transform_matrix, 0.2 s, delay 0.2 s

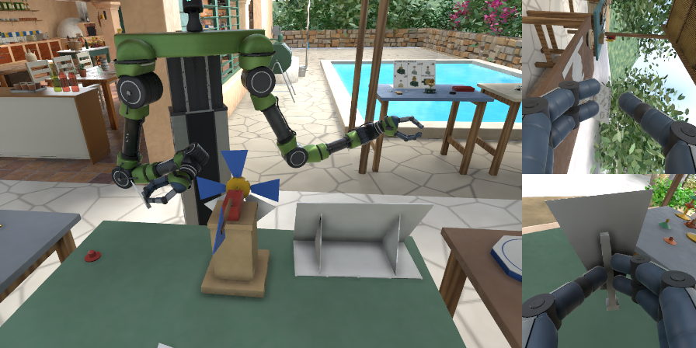R 307 -252 247, 23 -94 -26, -89 -31 33, 2, tips 0 -10 144, 12 9 146, -12 10 146. L 284 881 334, 70 71 -6, 8 1 100, 17, tips 0 18 145, 12 -17 147, -12 -16 146. Base. Camera 1340 -194 797, -85 28 -44, 33 95 -2
right matrix: 0.394 -0.890 0.230 0.307 -0.157 -0.312 -0.937 -0.252 0.906 0.333 -0.262 0.247; gripper: 0.002; thumb: 0.000 -0.010 0.144; index: 0.012 0.009 0.146; middle: -0.012 0.010 0.146
left matrix: -0.706 0.075 0.704 0.284 0.707 0.014 0.707 0.881 0.044 0.997 -0.063 0.334; gripper: 0.017; thumb: 0.000 0.018 0.145; index: 0.012 -0.017 0.147; middle: -0.012 -0.016 0.146
base: 0.000 0.000 0.000

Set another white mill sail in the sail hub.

right matrix: 0.257 -0.844 0.471 0.275 0.085 -0.465 -0.881 -0.171 0.963 0.266 -0.048 0.290; gripper: 0.000; thumb: 0.000 0.008 0.135; index: 0.012 -0.007 0.139; middle: -0.012 -0.007 0.139
left matrix: -0.706 0.075 0.705 0.284 0.707 0.014 0.707 0.881 0.043 0.997 -0.063 0.334; thumb: 0.000 0.017 0.145; middle: -0.012 -0.017 0.146
